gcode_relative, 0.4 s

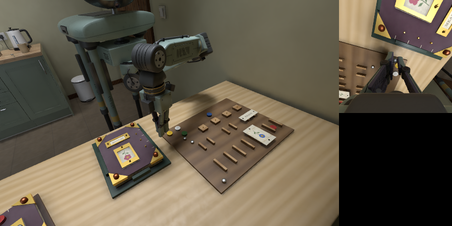R 619 -141 942, -1 1 -100, -98 -21 1, 9. Base. Camera 1003 -375 1324, -66 48 -58, 64 76 -10

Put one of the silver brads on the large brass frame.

G91 G1 X10.6 Y-106.4 Z0.0 A0.0 B0.0 C0.0 S0.0
